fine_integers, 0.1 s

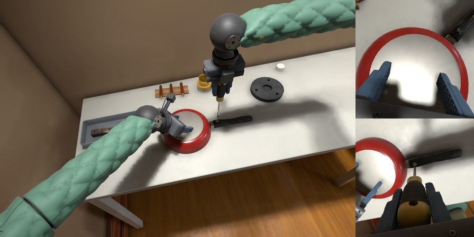R 747 -7 211, 1 0 -100, -28 -96 0, 33. L 789 125 62, 18 -60 -78, -96 -29 0, 69. Base. Camera 371 284 716, 56 -19 -81, -44 -89 -10
74679,-727,21106,-31092,4370,-87,3287,78882,12515,6216,21149,-15714,7517,6935,0,0,0

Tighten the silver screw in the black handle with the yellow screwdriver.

74711,-793,21255,-31270,-3563,-7,0,78811,12619,5651,21213,-15784,7419,6955,-2,-3,1
